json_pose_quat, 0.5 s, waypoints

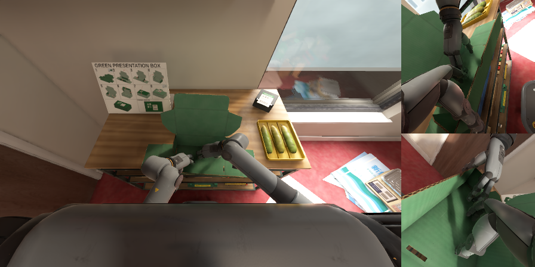R 388 -42 819, 18 2 -98, 1 100 2, 74, tips 17 1 123, 28 93 124, 6 90 124, -13 40 65. L 315 85 841, -3 8 -100, -72 68 8, 96, tips 17 15 121, 29 -106 123, 6 -107 125, -13 -40 67. Base. Head 0 58. Camera 115 1 1491, 53 0 -85, 0 -100 0
{"right": {"position": [0.388, -0.042, 0.819], "rotation": [0.092, 0.004, 0.996, 0.011], "gripper": 0.074, "thumb": [0.017, 0.001, 0.123], "index": [0.028, 0.093, 0.124], "middle": [0.006, 0.090, 0.124], "ring": [-0.013, 0.040, 0.065]}, "left": {"position": [0.315, 0.085, 0.841], "rotation": [0.003, -0.395, 0.918, 0.044], "gripper": 0.096, "thumb": [0.017, 0.015, 0.121], "index": [0.029, -0.106, 0.123], "middle": [0.006, -0.107, 0.125], "ring": [-0.013, -0.040, 0.067]}, "base": [0.000, 0.000, 0.000], "head": [0.000, 1.014]}

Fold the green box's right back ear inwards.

{"right": {"position": [0.388, -0.045, 0.806], "rotation": [0.088, 0.000, 0.996, 0.010], "gripper": 0.070, "thumb": [0.017, 0.004, 0.124], "index": [0.028, 0.090, 0.125], "ring": [-0.013, 0.041, 0.065]}, "left": {"position": [0.331, 0.084, 0.820], "rotation": [-0.007, -0.396, 0.916, 0.064], "gripper": 0.091, "thumb": [0.017, 0.011, 0.123], "ring": [-0.013, -0.040, 0.066]}, "head": [0.002, 1.013]}
